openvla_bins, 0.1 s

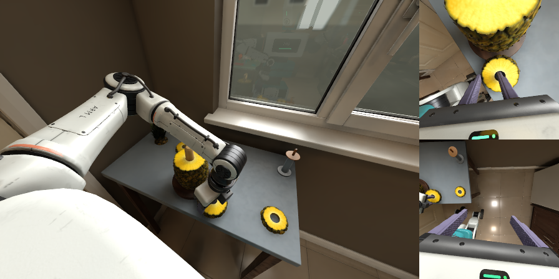R 417 57 105, 0 76 64, 84 35 -41, 128. L -10 228 489, -21 69 69, 74 -35 58, 48. Base. Head 33 40. Camera 524, 0 -77 -64

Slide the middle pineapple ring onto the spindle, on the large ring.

128 128 128 128 128 128 255 132 123 127 130 130 127 95 128 128 128 128 128
